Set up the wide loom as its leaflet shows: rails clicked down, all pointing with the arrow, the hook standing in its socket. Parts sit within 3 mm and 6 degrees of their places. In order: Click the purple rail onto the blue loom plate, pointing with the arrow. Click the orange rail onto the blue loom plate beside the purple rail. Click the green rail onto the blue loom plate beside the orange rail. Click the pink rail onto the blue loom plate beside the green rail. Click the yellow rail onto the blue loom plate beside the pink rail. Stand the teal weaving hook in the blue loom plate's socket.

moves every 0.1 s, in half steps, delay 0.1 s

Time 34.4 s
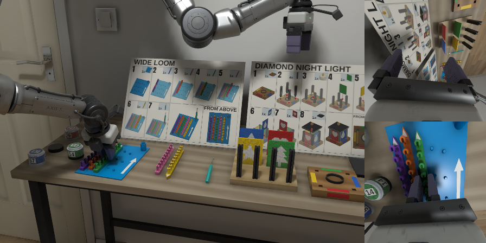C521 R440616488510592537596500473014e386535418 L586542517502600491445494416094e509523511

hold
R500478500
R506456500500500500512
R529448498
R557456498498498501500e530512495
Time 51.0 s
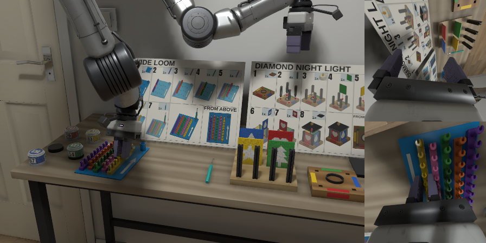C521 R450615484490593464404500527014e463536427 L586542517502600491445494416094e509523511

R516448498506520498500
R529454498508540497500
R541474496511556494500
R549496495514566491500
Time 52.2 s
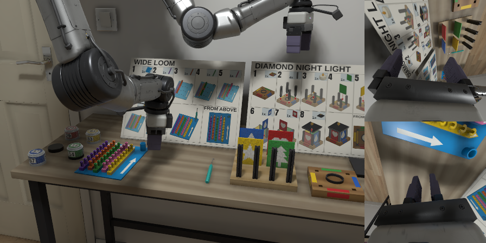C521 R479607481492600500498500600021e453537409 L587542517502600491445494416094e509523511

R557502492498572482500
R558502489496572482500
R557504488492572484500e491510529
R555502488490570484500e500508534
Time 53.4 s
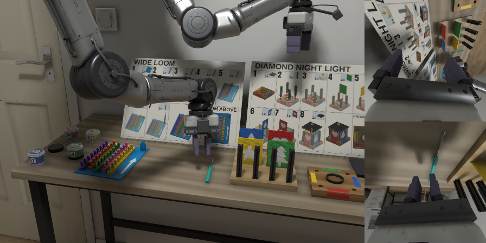C521 R514608473499595470600500499021e457539436 L586542517502600491445494416094e509523511

R520500497494528500500
hold
hold
hold
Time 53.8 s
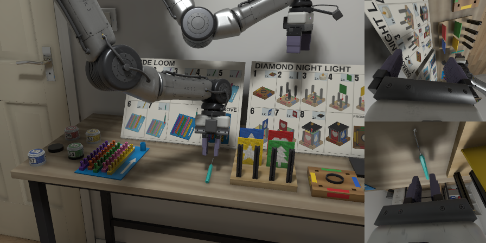C521 R517608472493594467598501481021e460538440 L586542517502600491445494416094e509523511

hold
Re508496493
Re515494484
Re519492482
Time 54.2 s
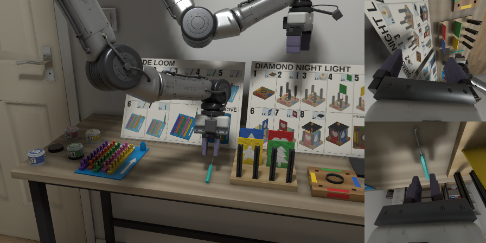C521 R517608472493594467598500481021e461537438 L586542517502600491445494416094e509523511

R500512500
R499530498
R498540501
R500540500500498500500
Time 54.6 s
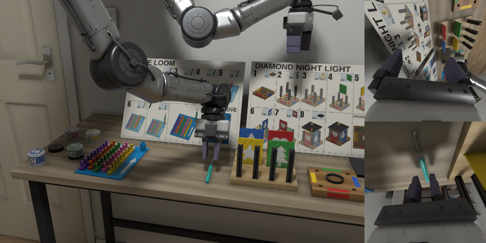C521 R517614472493594467598500481021e464536440 L586542517502600491445494416094e509523512

R502534499
R500528500
R500518500
hold
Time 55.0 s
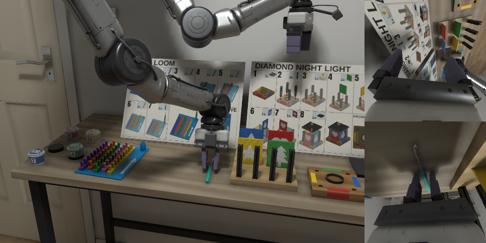C521 R517620472493594466598500482021e465535443 L586542517502600491445494416094e509523511

hold
R500500500500500500478
hold
hold
hold
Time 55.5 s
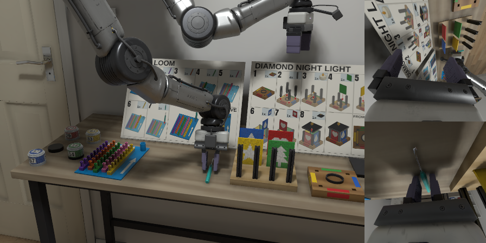C521 R517620472494594467598500482014e465535444 L586542517502600491445494416094e509523511

hold
hold
hold
hold
R500476500
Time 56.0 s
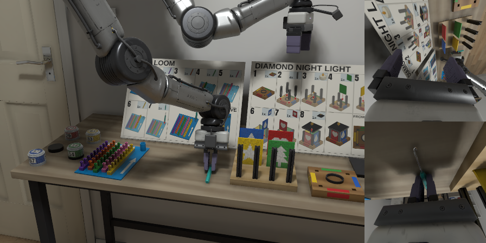C521 R517620472494594467598500482010e465535444 L586542517502600491445494416094e509523511

R498450501502502499500
R482434504514508497500
R464430511526514495500
R445438514539520490500e415530431
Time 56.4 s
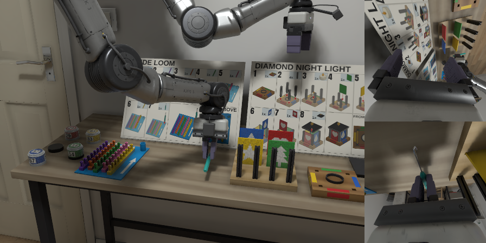C521 R514607473495597476597500477010e456539434 L587542517502600491445494416094e509523512

R437452519550524486500e397526434
R431460521553526483500e383520443
R431462521554528480500
R434464522553528476500e361506475
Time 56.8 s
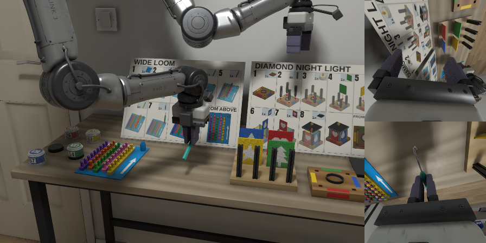C521 R500597477506599514591500459010e433543422 L587542517502600491445494416094e509523512

R435466520552528474500e352496491
R434474522551526471500e346486505
R437482519550526467500e350474510
R436494517547528466500e368466500
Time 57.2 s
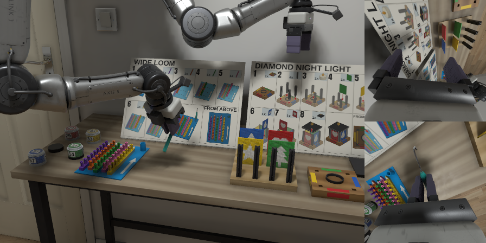C521 R487591482532584545582500442010e402541421 L586542517502600491445494416094e509523511

R439502514544528464500e395462485
R448506510535522468500e429468479
R462504507525518476500e458478479
R481502505514510486500e481488488
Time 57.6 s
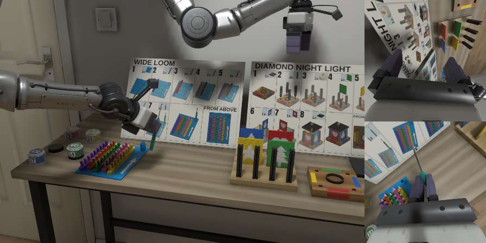C521 R476592484557560556571500429010e385534418 L586542517502600491445494416094e509523512

hold
hold
hold
R490500519505500496500
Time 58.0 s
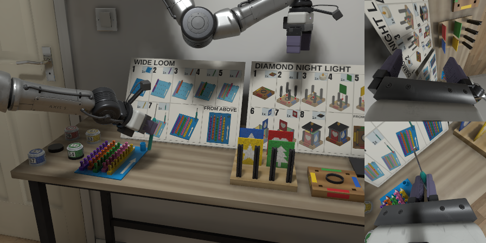C521 R475592484559558557570500428010e384534418 L586542517502600491445494416094e509523511

R477502542511500490500
R465502566517500483500
R460502577520500480500
R462504571518500480500
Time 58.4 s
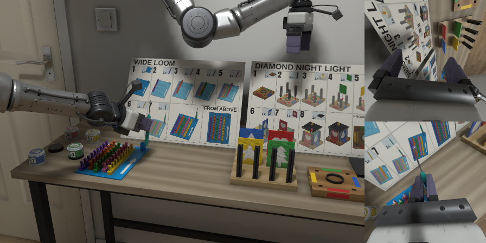C521 R468593497565544562569500428010e385534419 L586542517502600491445494416094e509523511

R468506557513500484500
R481514535509500490500
R493520515
R499514503
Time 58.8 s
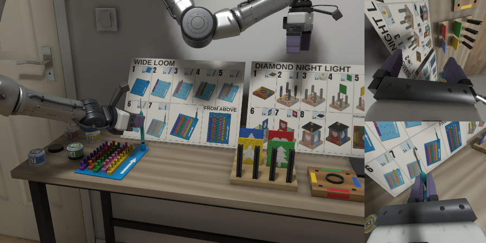C521 R464595505568534565569500428010e389536421 L586542517502600491445494416094e509523511

hold
hold
R500500500
hold
R500506500
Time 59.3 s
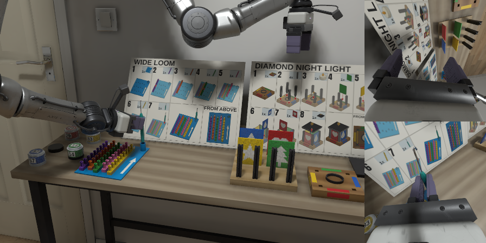C521 R464596505568534565569500428010e389537421 L586542517502600491445494416094e509523511

R500510500
R500510500
R500512500
R500512500
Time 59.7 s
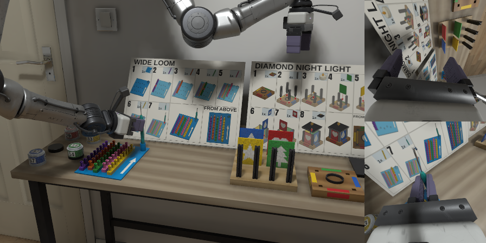C521 R464598505568534565569500428010e391537421 L586542517502600491445494416094e509523511

R502512499
R500512500
R500512500
R500510500
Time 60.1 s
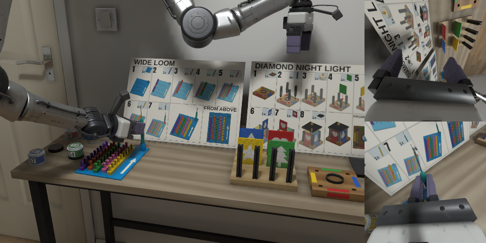C521 R464601505568534565569500428010e393538421 L586542517502600491445494416094e509523511

R500510500
R500512500
R500512500
R500512500
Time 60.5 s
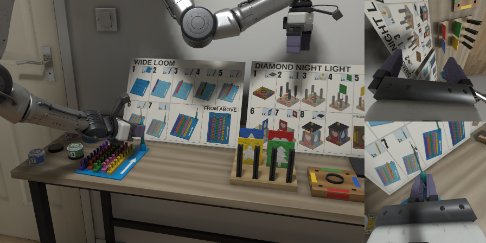C521 R464603505568534565569500428010e394538421 L586542517502600491445494416094e509523511

hold
R500500500
hold
hold
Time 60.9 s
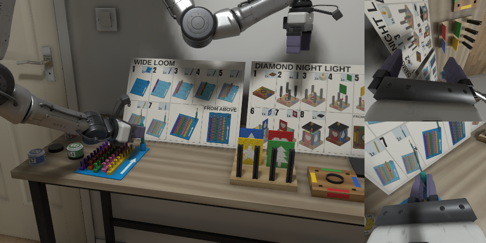C521 R464604505568534565569500428010e395539421 L586542517502600491445494416094e509523511

hold
hold
hold
R498500501500500500520
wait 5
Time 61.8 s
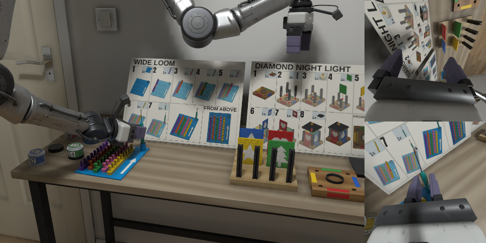C521 R464604505568534565569500428029e395539421 L586542517502600491445494416094e509523511

R499500498
R490494489
R475486477
R462470465496500506500
